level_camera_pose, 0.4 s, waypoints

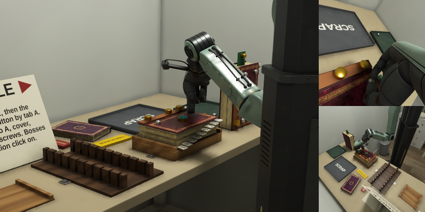R 105 450 1621, 0 100 0, 7 0 100, 2, tips 22 40 128, 24 68 131, 8 54 76, -13 51 68. Base. Camera 535, 0 26 97, 100 -1 0
R526613655500600500507500600002t500500500i500500500m500500500r500500500 B500500500

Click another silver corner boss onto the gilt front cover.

R526612655500600500507500600000t502512495i502488493m500500501
